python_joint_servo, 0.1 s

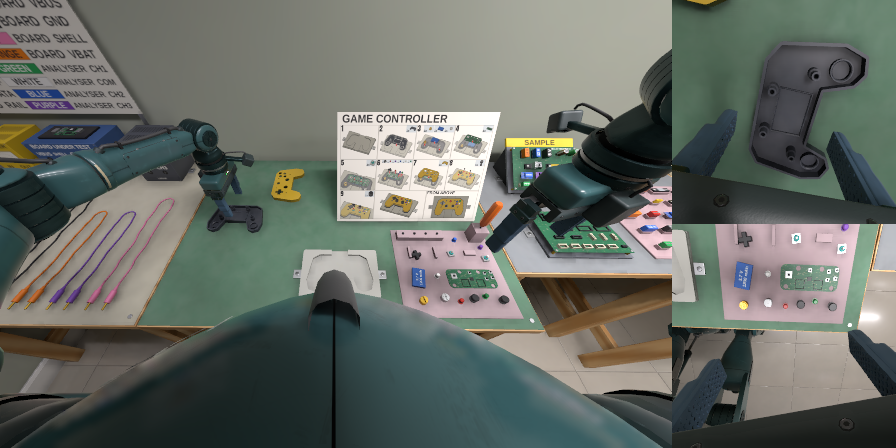R joints 70 77 -50 135 102 -107 44, 301 -295 258, 1 0 -100, 25 -97 0, 110. L joints 76 39 -89 64 84 -78 -67, 569 300 58, 0 -1 -100, -100 3 0, 81. Torso joints 417. Base. Head 0 52. Camera 105 0 534, 62 0 -78, -1 -100 0
right.servo_j([1.227, 1.344, -0.872, 2.358, 1.773, -1.873, 0.767])
right.gripper.move(0.110)
left.servo_j([1.329, 0.684, -1.547, 1.118, 1.463, -1.370, -1.164])
left.gripper.move(0.081)
torso.move(0.417)
base.move(0.000, 0.000, 0.000)
head.move(-0.006, 0.900)

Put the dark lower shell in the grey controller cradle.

left.servo_j([1.319, 0.680, -1.551, 1.116, 1.453, -1.362, -1.158])
left.gripper.move(0.076)
